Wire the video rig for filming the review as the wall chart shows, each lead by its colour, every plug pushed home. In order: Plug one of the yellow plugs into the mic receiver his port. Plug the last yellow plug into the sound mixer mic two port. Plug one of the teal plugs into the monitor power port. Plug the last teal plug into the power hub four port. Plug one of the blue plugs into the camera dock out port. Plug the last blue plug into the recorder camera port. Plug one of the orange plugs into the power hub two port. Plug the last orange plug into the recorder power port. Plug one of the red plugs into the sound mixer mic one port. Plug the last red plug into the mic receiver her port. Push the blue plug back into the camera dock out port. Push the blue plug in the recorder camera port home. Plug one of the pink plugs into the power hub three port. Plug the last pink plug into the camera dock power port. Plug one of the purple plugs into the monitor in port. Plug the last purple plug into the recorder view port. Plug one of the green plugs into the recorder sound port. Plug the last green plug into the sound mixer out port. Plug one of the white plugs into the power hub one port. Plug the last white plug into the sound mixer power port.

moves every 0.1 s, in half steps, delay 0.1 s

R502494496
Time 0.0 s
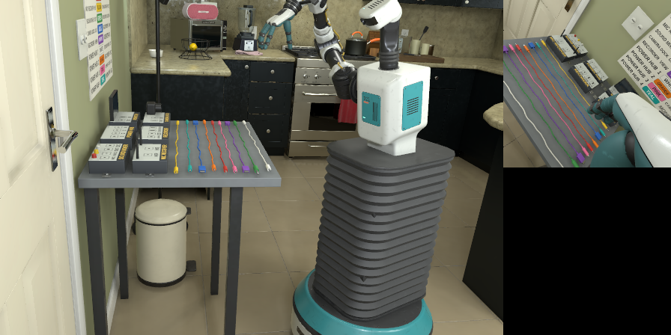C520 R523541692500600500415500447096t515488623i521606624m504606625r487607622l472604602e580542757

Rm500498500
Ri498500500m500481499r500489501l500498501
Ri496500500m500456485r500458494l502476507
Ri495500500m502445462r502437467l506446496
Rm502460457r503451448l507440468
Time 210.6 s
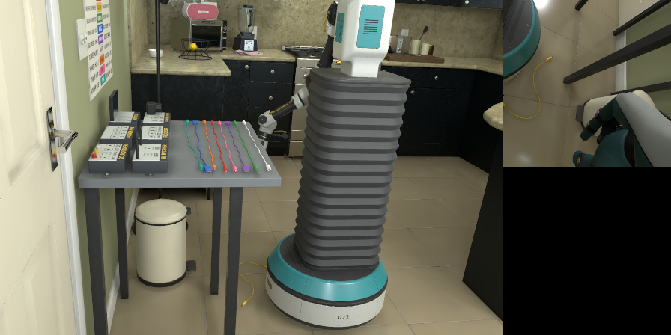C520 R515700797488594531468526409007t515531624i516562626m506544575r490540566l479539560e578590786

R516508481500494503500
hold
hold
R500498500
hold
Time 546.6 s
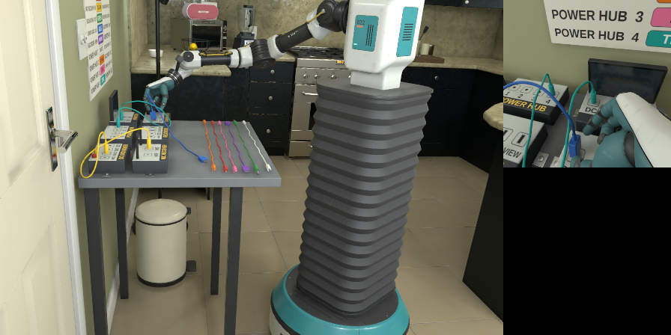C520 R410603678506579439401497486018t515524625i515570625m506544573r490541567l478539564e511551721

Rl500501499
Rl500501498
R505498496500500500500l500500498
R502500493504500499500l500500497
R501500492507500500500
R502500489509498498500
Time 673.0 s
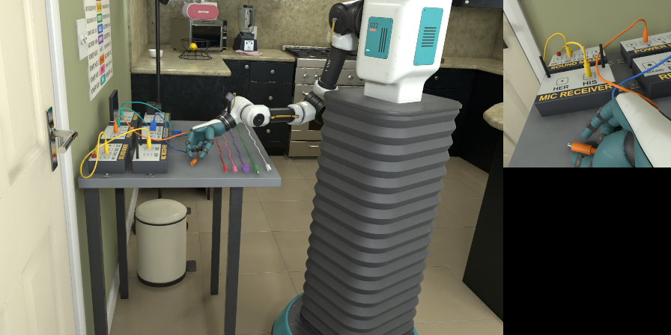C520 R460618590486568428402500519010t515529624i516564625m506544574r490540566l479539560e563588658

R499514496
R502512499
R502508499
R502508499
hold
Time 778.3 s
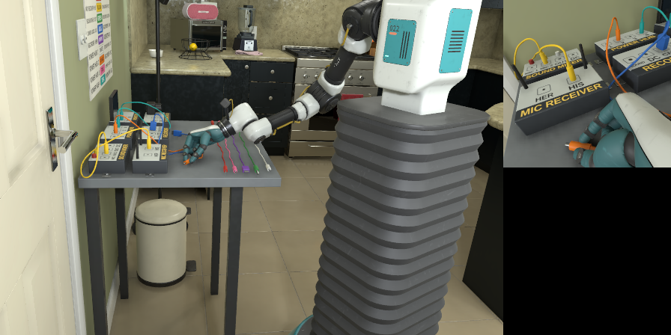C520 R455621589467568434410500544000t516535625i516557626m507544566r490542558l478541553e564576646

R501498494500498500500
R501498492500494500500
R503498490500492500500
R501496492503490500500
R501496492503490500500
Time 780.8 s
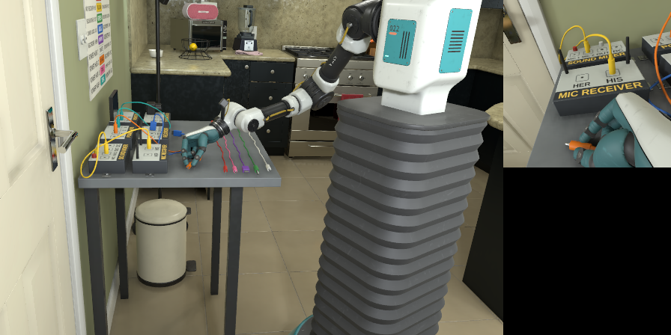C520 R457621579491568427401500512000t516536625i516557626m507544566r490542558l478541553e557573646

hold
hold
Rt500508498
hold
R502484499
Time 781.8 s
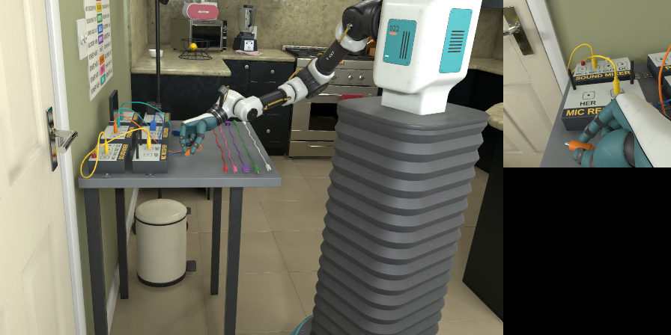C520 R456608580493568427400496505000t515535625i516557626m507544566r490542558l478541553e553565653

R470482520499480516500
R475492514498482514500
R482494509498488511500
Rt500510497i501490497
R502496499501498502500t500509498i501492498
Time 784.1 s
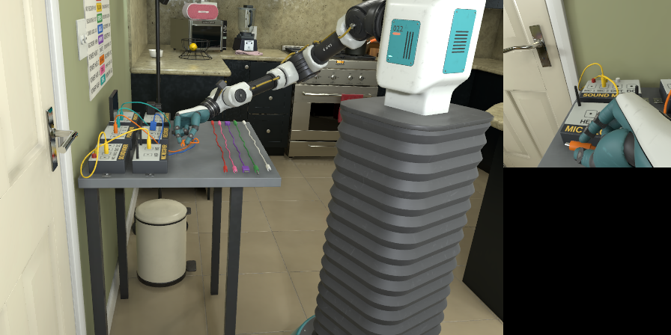C520 R451604584497566425402484491000t515536625i516557626m507544566r490542558l478541553e545553658

hold
hold
hold
hold
hold
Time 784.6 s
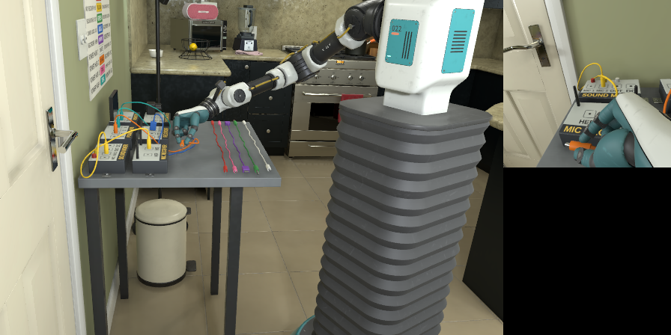C520 R451605584497566425402485491000t515536625i516557626m507544566r490542558l478541553e545553658

hold
R495500504500496503500
R489498506500490507500
R483496510500488510500i502491497
R482494509500486510500t501510497i502490497
R480494510498484511500t500509497i501491497
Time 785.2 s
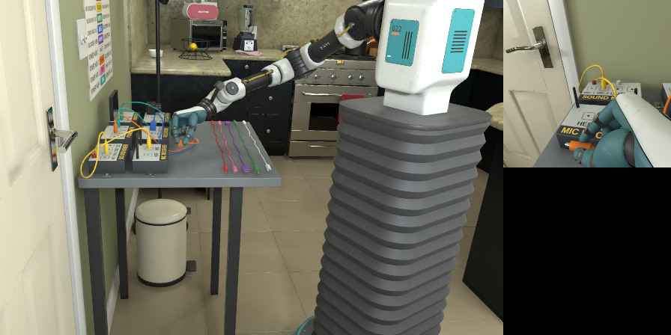C520 R449605586498566425403481486000t515536625i516557626m507544566r490542558l478541553e542550658

R474492512499480516500i501492497
R468494517497476520500
R466494518497476520500t501509497
R472498516498478517500
R481508512498484511500
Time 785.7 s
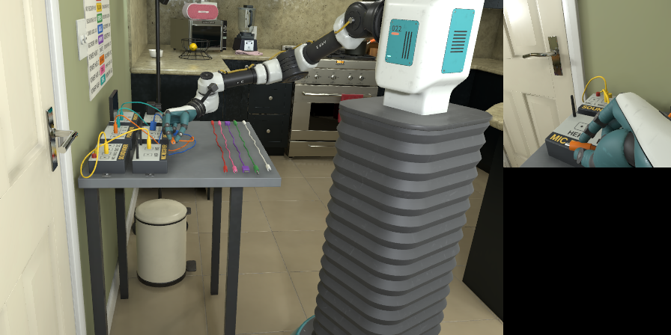C520 R442604590502564424410468471000t515536625i516557626m507544566r490542558l478541553e535553650

R490522507500490507500
R498520501
hold
hold
hold
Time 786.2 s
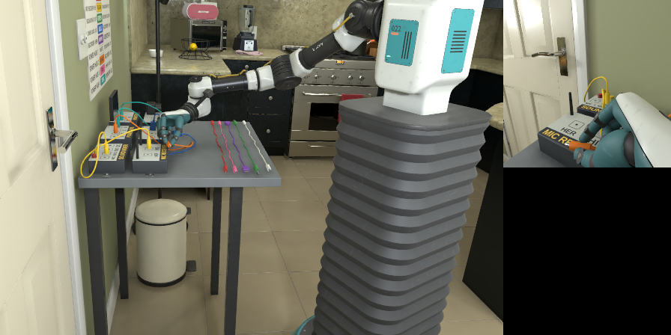C520 R439608592504564424415463463000t515535625i516557626m507544566r490542558l478541553e530557642

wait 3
R503496500
hold
hold
R502496499
hold
hold
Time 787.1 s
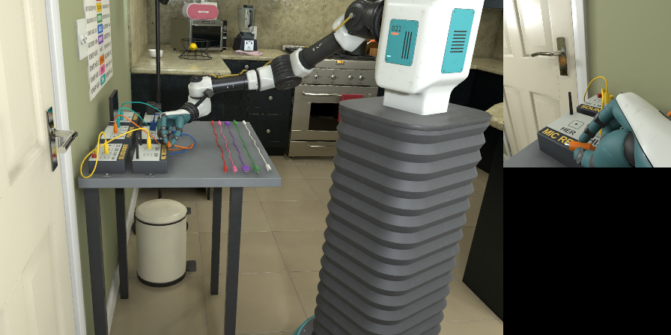C520 R439608592504565424415463464000t515535625i516557626m507544566r490542558l478541553e530557642

hold
R500498497497500500500
R500500497497498500500
R499502496496498498500
R498502497496498498500
R498502497
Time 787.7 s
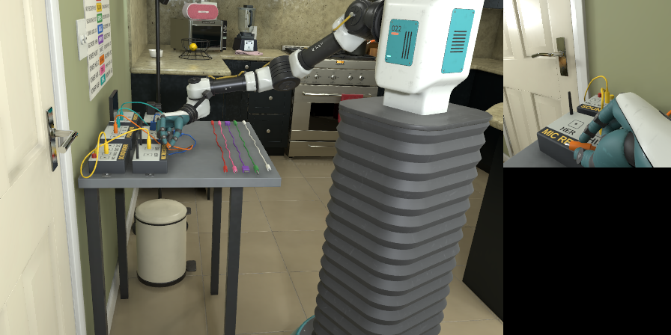C520 R438609592506563422415463464000t515535625i516557626m507544566r490542558l478541553e529558640

R500504497497496500500
R502504496
R503502498
hold
hold
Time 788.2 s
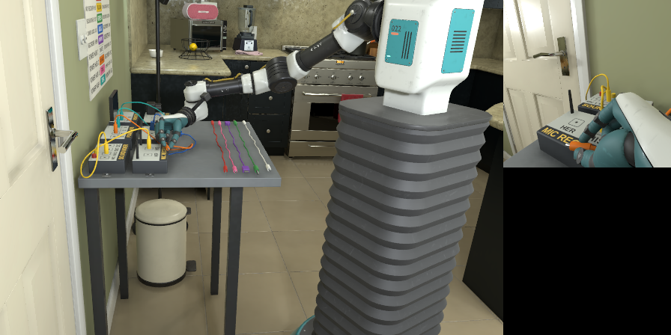C520 R438611591507561421415462463000t515536625i516557626m507544566r490542558l478541553e526558636

R503496498
hold
hold
Rt501505499i501495499
Rt500501500i500499500
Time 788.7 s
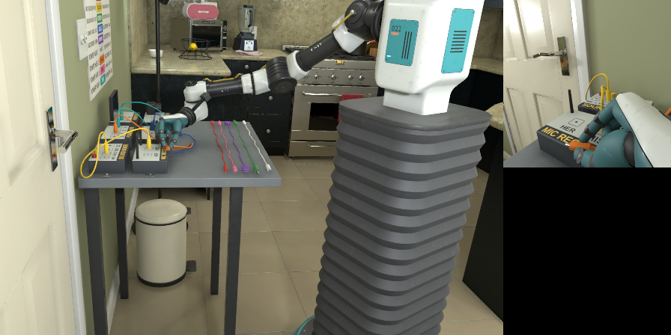C520 R438611591507561421415462463000t515535625i516557626m507544566r490542558l478541553e526558636

Rt500498500i500502500
Rt500496500i500504500
hold
hold
hold
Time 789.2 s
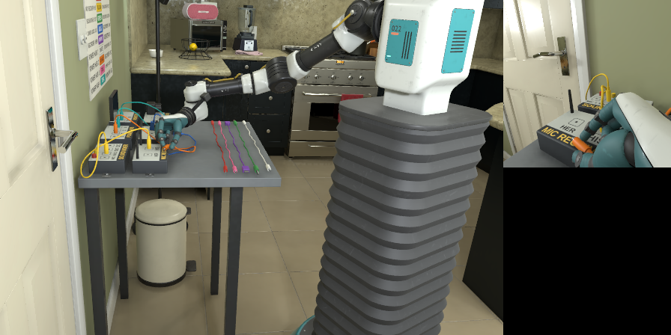C520 R438611591507561421415462463006t516531625i516561626m507544566r490542558l478541553e526558636

hold
hold
hold
hold
R502498499
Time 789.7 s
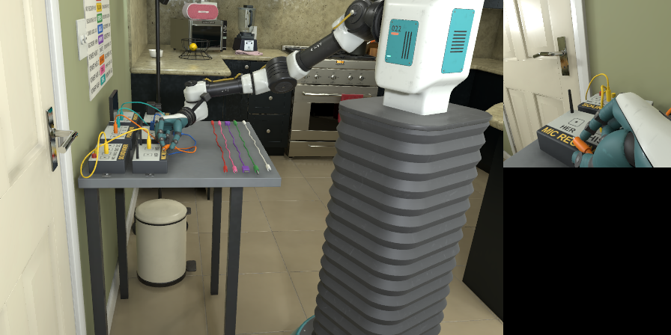C520 R438611591507561421415462463007t516531625i516561626m507544566r490542558l478541553e526558635

R502500499
R502500499i499500499
R503500498
hold
hold
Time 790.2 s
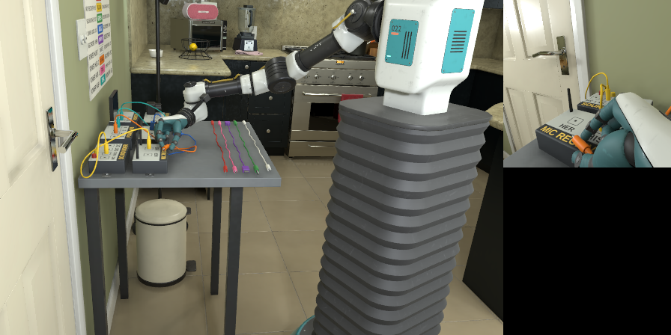C520 R437612591507561421415463463007t516531625i515562626m507544566r490542558l478541553e525558634

hold
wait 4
Rt500497499i500504500m500500502r500500502l500500502
Rl500500503
Rt499498499m500500502r501497504l501498505
Rm500500502r501498504l501498503
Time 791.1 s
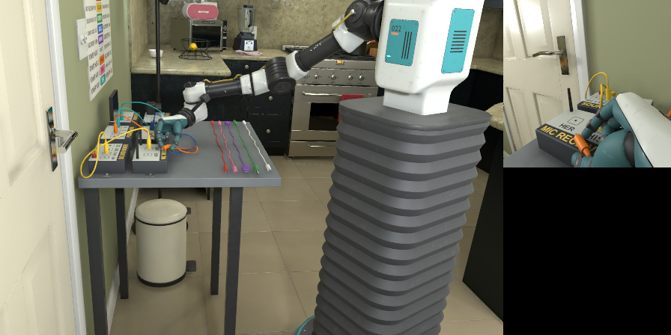C520 R437612591507561421415463463011t516528624i515565625m507544567r490542560l478541555e525559634

R506492498i500499500m500500502r500499505l501499503
R507486500t500501500m500500502
R510480503t500500501i500499500m499500505
R510476503t500505499i500495498
R511476502t501510498i501490498m499500500r500500497l500500498
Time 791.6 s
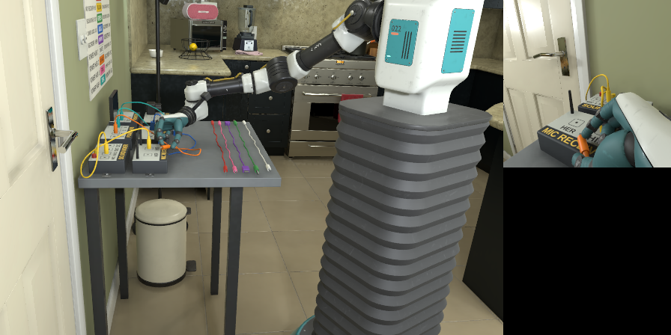C520 R438610592507561421415463463011t515528625i516565625m506544572r490540566l479539559e526558636

R511476502t501508498i501492498m500500497
R510480500t500496501i499504501m500500502r500500501l500500501
Rm500500502r500500502
Rm500500502r500500502
R503496498m500500501r500500501
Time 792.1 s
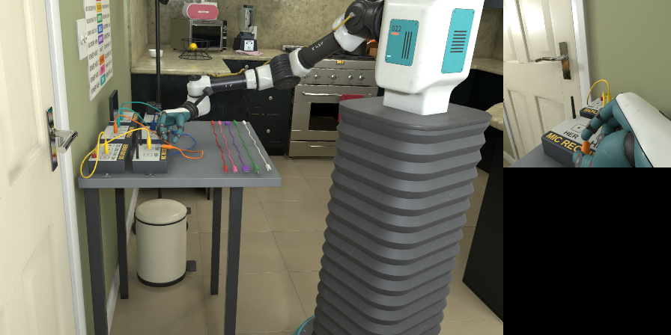C520 R440606592507561421415462463008t515530624i515563625m506544574r490540565l478539559e529556642

hold
R503494498
R503480500504500495500i500501500
R502462499509502488500
R502440499514502479500
R504426495518502474500
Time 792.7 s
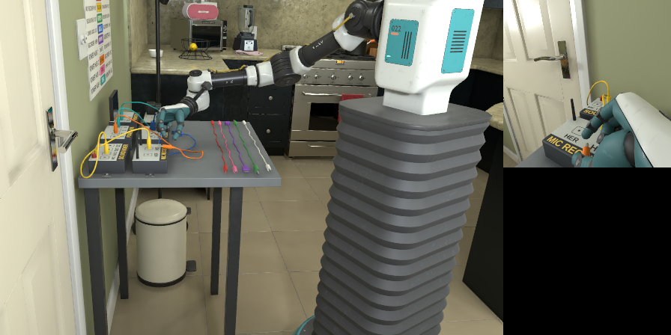C520 R440602592510563423413468462010t515529624i515564625m506544575r490540566l478539560e530554644

R502416496521502472500
R502418496524504469500
R502434496526508468500
R504454495525512471500
R505474496526518475500
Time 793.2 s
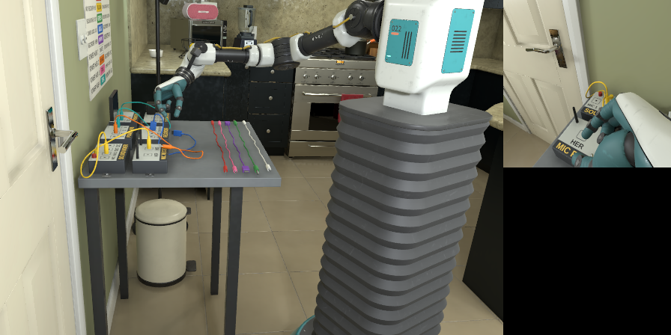C520 R440585592526573437407502464010t515529624i515564625m506544575r490540566l478539560e528542652

R506488498526522478500
R509496498527526482500
R508498497526530488500
R509496496522534493500
R509498496520536497500
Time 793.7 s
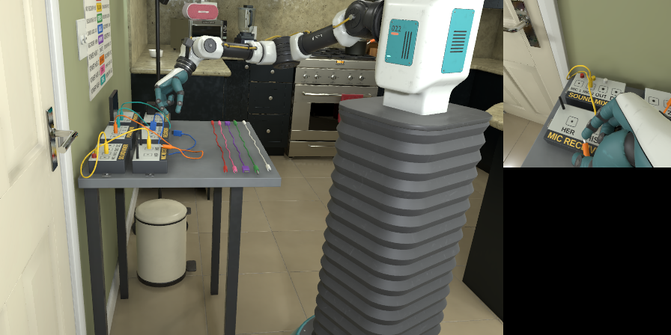C520 R441584592524582448403519485010t515529624i515564625m506544575r490540566l478539560e529542653

R509498498518536501500
R509498498515536504500
R510498497513538508500
R510498497511538512500
R510498497508538514500
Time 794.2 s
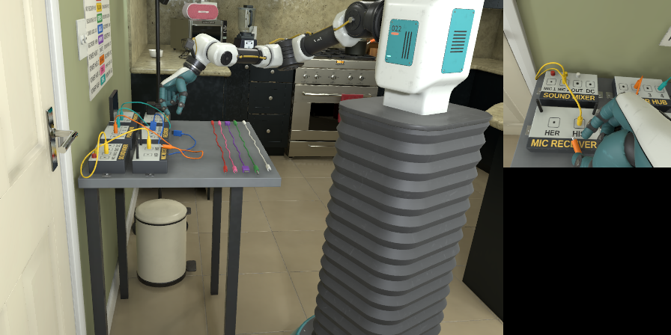C520 R443584592504589455404515522010t515529624i515564625m506544575r490540566l478539560e533545654

R509498498505538516500
R510500497503536520500
R510502497501534522500
R510502497500532523500
R508504497498532524500
